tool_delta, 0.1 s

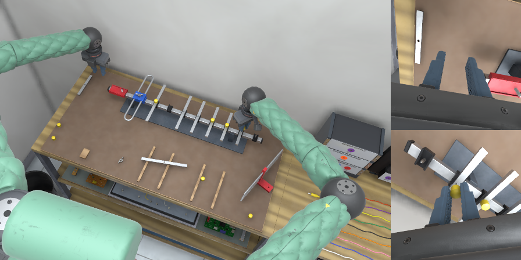R 293 1298 793, 1 100 0, -87 1 -50, 15. L -348 1322 1076, 1 100 -1, 94 -1 -34, 32. Camera 1455, 6 86 51, 100 -7 0

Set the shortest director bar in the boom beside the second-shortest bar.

R500500500500500500485 L502453523500500500500
